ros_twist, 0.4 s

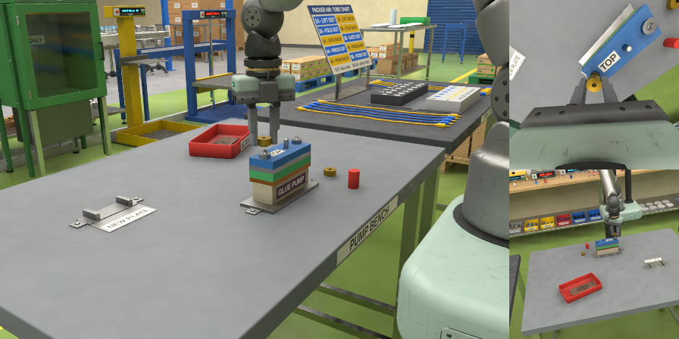R 501 -112 140, -1 0 -100, -65 -76 0, 28. Base. Camera 6 637 383, 54 -78 -32, -83 -56 -1

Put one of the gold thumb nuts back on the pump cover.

twist: {linear: {x: -0.003, y: -0.006, z: -0.006}, angular: {x: 0.00, y: 0.00, z: 0.02}}
gripper: {position: 0.000}
cmd_vel: {linear: {x: 0.000, y: 0.000}, angular: {z: 0.000}}
